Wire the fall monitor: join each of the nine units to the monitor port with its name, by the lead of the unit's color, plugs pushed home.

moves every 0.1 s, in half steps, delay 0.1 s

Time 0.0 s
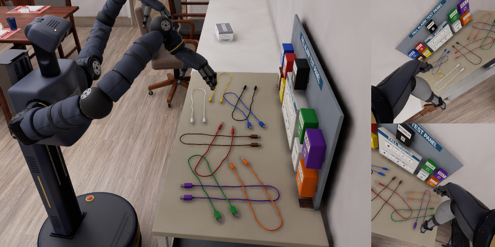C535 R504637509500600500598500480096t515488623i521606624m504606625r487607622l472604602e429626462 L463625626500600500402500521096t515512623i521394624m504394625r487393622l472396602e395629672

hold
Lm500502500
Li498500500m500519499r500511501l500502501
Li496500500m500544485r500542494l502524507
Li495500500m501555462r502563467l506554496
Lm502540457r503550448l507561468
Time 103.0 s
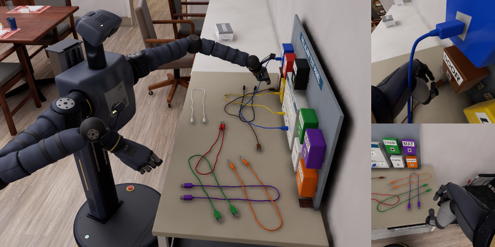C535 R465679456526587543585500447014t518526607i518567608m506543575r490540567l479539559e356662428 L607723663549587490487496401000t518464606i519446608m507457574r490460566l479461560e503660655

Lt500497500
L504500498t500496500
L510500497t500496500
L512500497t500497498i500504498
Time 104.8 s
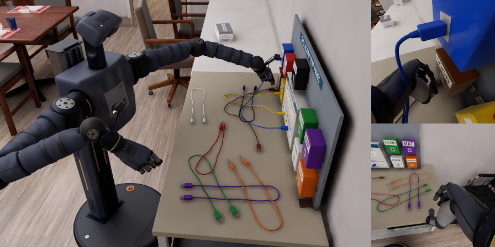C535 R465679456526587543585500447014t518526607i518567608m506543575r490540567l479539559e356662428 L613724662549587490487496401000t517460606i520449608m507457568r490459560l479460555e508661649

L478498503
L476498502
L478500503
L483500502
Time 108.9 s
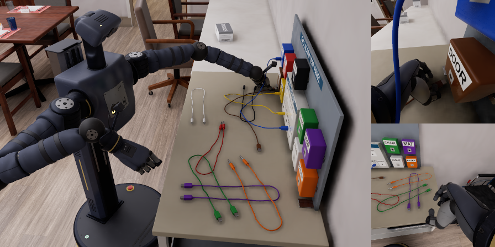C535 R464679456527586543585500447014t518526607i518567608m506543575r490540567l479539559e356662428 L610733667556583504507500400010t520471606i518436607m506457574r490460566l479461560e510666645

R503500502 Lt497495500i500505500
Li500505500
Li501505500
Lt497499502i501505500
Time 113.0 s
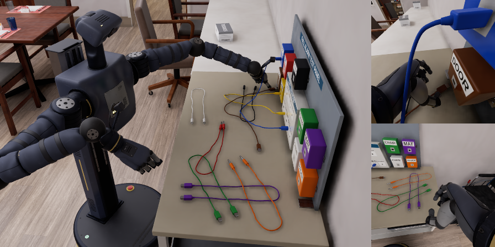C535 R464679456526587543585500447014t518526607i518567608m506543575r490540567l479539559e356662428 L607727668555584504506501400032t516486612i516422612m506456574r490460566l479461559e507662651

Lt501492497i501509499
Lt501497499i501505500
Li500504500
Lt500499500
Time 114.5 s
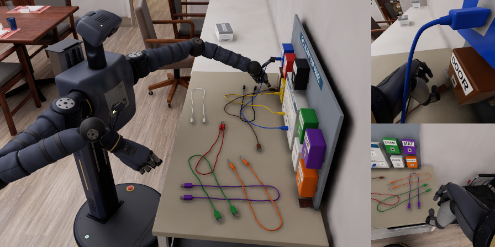C535 R464679456526587543585500447014t518526607i518567608m506543575r490540567l479539559e356662428 L607727667553585502503500400013t517474606i517434608m506457575r490460566l478461560e507662651

L518532483500522513500t501494498i501506498m500500499l500500499
L508528493500512507500t501488495i502512494m500500497r500500498l500499498
L502518497t501500500i500502500m500500501r500500501l500500501
L498510506t499505503i499494503
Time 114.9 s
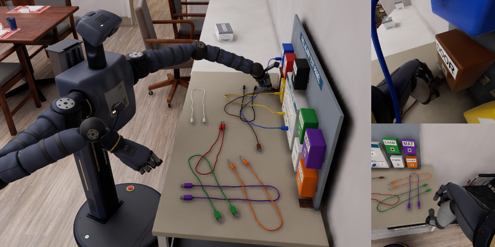C535 R465679456526587543585500447014t518526607i518567608m506543575r490540567l479539559e356662428 L611734663545589494486500401000t518464603i519443605m506457572r490460565l479461558e509665647

L496506515t499510505i498490505
L494510521t498508505i498490505
L494516521t497507504
L496518519i500499500
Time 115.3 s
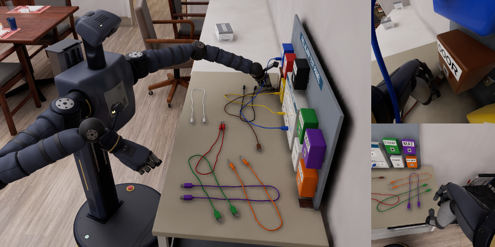C535 R464679456527586543585500447014t518526607i518567608m506543575r490540567l479539559e356662428 L610733665545589493486500401008t520470605i518436608m506457574r490460566l479461560e509666648

L496522515t495503502i500502499
Lt496496501i501506499
Lt496495501
Li501505500
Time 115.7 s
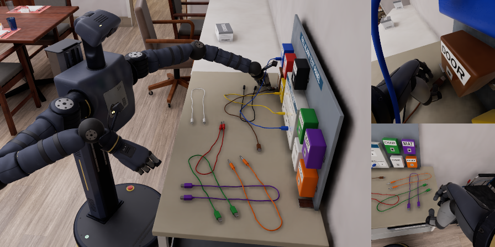C535 R464679456527586543585500447014t518526607i518567608m506543575r490540567l479539559e356662428 L610733667545589493486499401010t521472606i518437608m506457574r490460566l479461560e508666648

Lt496498501i500505500
Lt496499502i500505500
Lt496499502i500505500
Lt497499503i501505500
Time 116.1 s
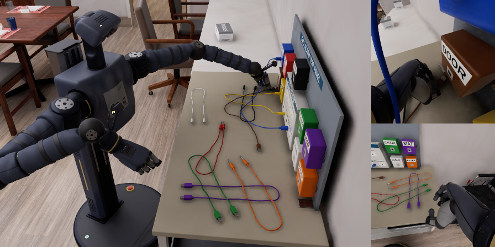C535 R464679456527586543585500447014t518526607i518567608m506543575r490540567l479539559e356662428 L610734667545589493486499401001t521466604i518443608m506457574r490460566l479461560e508666649

Lt497498503i501505500
hold
Lt497499503i500502499
hold
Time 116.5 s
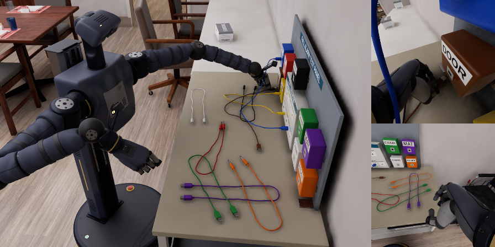C535 R464679456527586543585500447014t518526607i518567608m506543575r490540567l479539559e356662428 L610734667545589493486499401000t521461603i519448609m506457574r490460566l479461560e508666648

L502514501t497500503
L502512501t497500503
Lt497500503
Lt497499503
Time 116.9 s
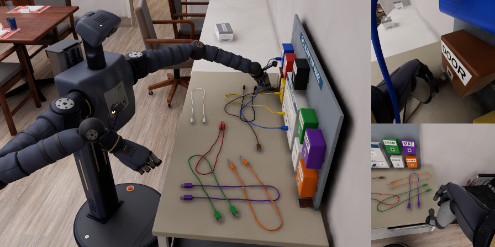C535 R464679456527586543585500447014t518526607i518567608m506543575r490540567l479539559e356662428 L610734667545589493486499401000t520459604i519448609m506457574r490460566l479461560e508666649

L500514503
Lt497499502
Lt497499502
Lt498499500i501506496m500500499r500500499l500500499
Lt500488492i504517487m500500497r500500497l500500498
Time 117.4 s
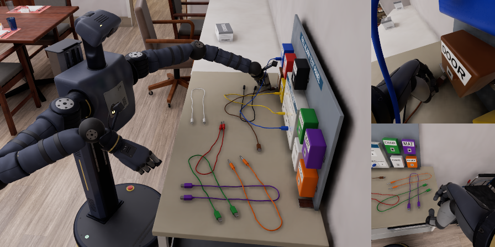C535 R464679456527586543585500447014t518526607i518567608m506543575r490540567l479539559e356662428 L610733667545589493486500401000t520458604i519447609m506457574r490460566l479461560e508666649

Lt502477482i507525476l501500497
L500514503502500501500t502477483i506524478
Lt499492499i501509496m500501500r500500501l501500500
Lt497518511i497481510m500500502r500500502l500500502
Lt494534513i495465512m500500503
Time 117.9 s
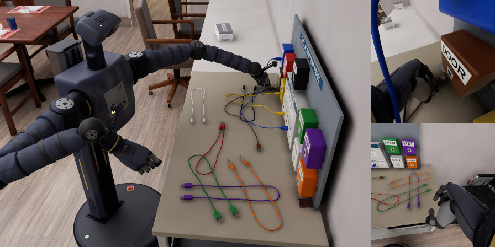C535 R464679456527586543585500447014t518526607i518567608m506543575r490540567l479539559e356662428 L609734667545589494486500401000t521458604i520449607m506457572r490460564l479461557e508666649

L503516502500500503500t493536512i496466509r500500502
Lt492539508i497481502r500500501l500500501
Lt488537504
L507530488t490533502
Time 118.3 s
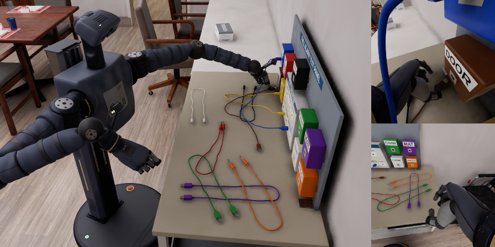C535 R464679456527586543585500447014t518526607i518567608m506543575r490540567l479539559e356662428 L609732669545589494487500401025t523476613i516414619m506457574r490460566l479461559e508665649

L504528488t489528500
L498502496t495500501i500500501
L492490501t497492501i500502501
L488478503t498487501i500503500
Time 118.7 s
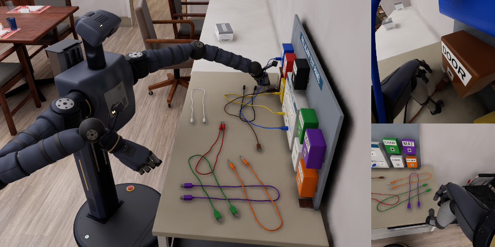C535 R464679456527586543585500447014t518526607i518567608m506543575r490540567l479539559e356662428 L609733667544590494486500401059t514508616i515412618m506457574r490460566l479461560e508665649

L488470503t501489500
L492476501t503493500
R500500500 L496490502
L499498502
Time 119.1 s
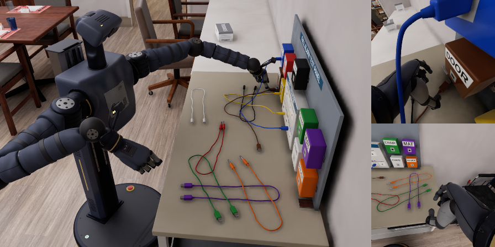C535 R464679456527587543585500447014t518526607i518567608m506543575r490540567l479539559e356662428 L607728668544590494486500401042t513493617i515415618m506457574r490460566l479461560e505663653

L501500498
hold
Lt501495494i501506490
Lt502488489i501512489
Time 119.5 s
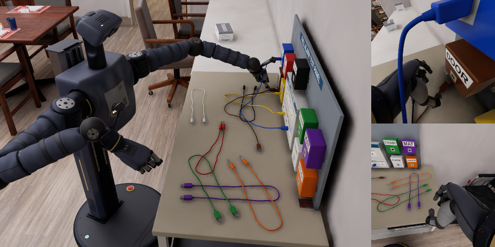C535 R465679456526587543585500447014t518526607i518567608m506543575r490540567l479539559e356662428 L607728668544590494486500401041t515492617i515415618m506457574r490460566l479461560e505663653

L499500502t501488491i501511492
Lt501490495i501510498
Lt501496499i501505500
Lt500498500i500504500
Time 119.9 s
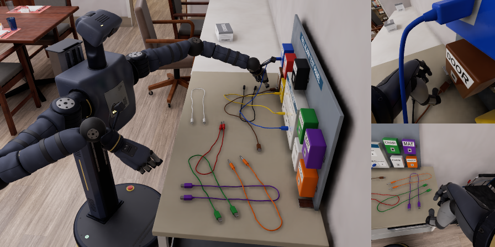C535 R465679456526587543585500447014t518526607i518567608m506543575r490540567l479539559e356662428 L607728668544590494486500401021t516479607i517429608m506457574r490460566l479461560e505663654

Li500502500
Lt500499500i500501500
Lt500500499i500501499
Lt501495498i501506498m500500498r500500498l500499499
Lt500499500i500501500m500499500r499500500l500499500
